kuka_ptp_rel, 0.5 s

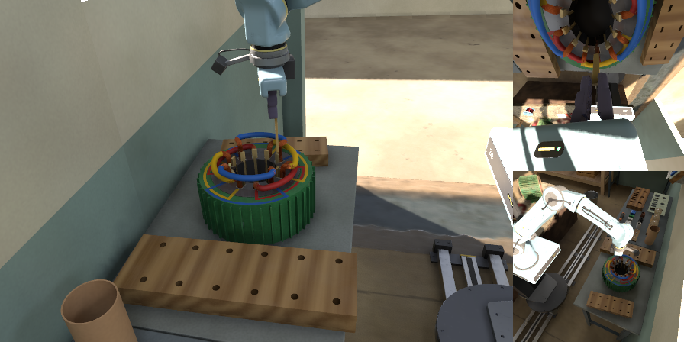R joints -36 45 -36 75 4 80 138, 639 166 231, 0 1 -100, 28 -96 0, 10. Torso joints 536. Base. Camera 471 864 561, 24 -80 -55, -97 -24 -8

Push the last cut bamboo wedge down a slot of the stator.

PTP_REL {A1 0.24, A2 1.32, A3 1.76, A4 2.52, A5 2.08, A6 -5.11, A7 2.58}
GRIP(0.0)
